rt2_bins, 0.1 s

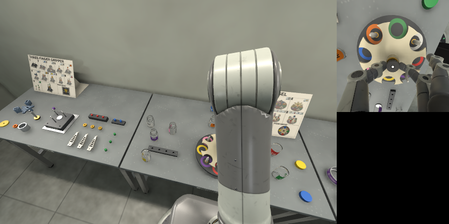R 474 -11 125, -2 0 -100, -99 -14 2, 28, tips 0 -27 176, 30 95 176, 0 24 178, -30 108 170. Base. Camera 16 177 855, 64 17 -75, 25 -97 0

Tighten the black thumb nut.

0 128 128 128 128 128 128 221 128 122 130 128 128 128 128 139 132 128 128 128 128 128 128
